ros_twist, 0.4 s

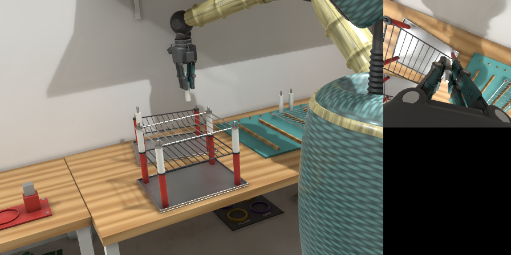R 881 -211 222, 0 1 -100, -26 -97 -1, 15. Base. Camera -314 829 651, 70 -61 -36, -68 -73 -8

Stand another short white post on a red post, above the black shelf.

twist: {linear: {x: 0.133, y: 0.196, z: 0.004}, angular: {x: -0.01, y: -0.01, z: -0.04}}
gripper: {position: 0.000}
cmd_vel: {linear: {x: 0.000, y: 0.000}, angular: {z: -0.002}}
